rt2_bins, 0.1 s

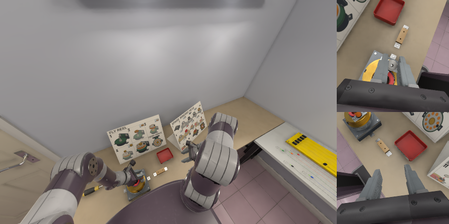R 281 -291 185, 31 53 -79, 87 -50 0, 50. L 325 11 148, 15 -57 -81, -96 -27 1, 23. Base. Camera 15 -39 950, 65 -33 -69, -45 -89 0

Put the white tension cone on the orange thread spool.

0 128 128 128 128 128 128 119 128 128 126 128 128 128 210 128 128 128
